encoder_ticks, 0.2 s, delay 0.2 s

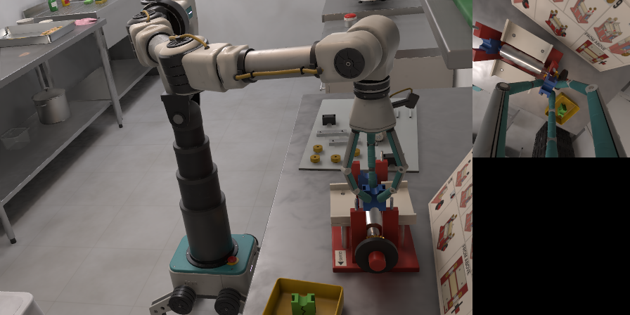R joints 96 61 -86 43 -95 97 -111, 588 -610 184, 0 0 -100, 4 -100 0, 21, tips 0 -24 200, 12 7 198, -9 8 199. Torso joints 385. Base. Camera 590 -1459 727, -26 85 -46, 97 22 -13
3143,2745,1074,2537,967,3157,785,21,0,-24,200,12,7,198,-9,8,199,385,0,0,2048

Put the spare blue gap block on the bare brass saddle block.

3128,2747,1079,2533,979,3147,781,6,0,-14,197,12,3,198,-6,-1,197,385,0,0,2048
